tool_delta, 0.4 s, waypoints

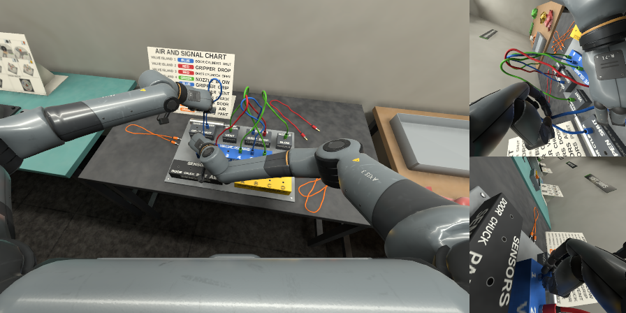R -132 638 462, 14 82 55, -79 -25 56, 4, tips 13 37 122, 24 55 123, 6 62 126, -15 75 121. L -114 494 532, 0 83 55, -100 1 -1, 0, tips 18 -37 109, 24 -52 110, 6 -45 64, -14 -42 56. Base. Head 0 57. Camera 716, 0 84 54, 100 0 0

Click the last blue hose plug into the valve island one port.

R502500500503498498496t508523491i499489495m500484493r500500500 L497501501500500500500t501493497i500508495m500500500r500500500
